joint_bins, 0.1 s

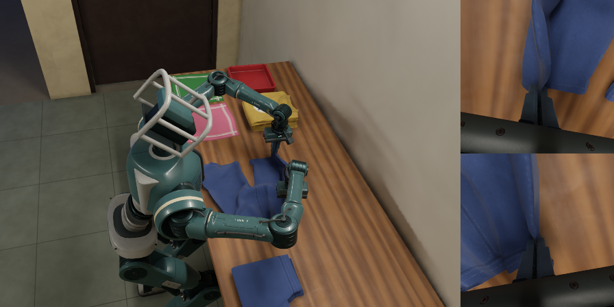R joints 99 29 -101 94 -81 84 -14, 473 -105 47, -3 0 -100, 97 -23 -3, 2. L joints 100 35 -101 86 -81 87 -42, 514 179 63, -3 1 -100, -100 3 3, 3. Torso joints 254. Base. Camera -76 -1051 1384, 21 67 -71, 97 -26 5

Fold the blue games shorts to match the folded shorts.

131 130 129 135 128 129 131 0 134 132 127 139 130 128 135 0 128 128 128 128
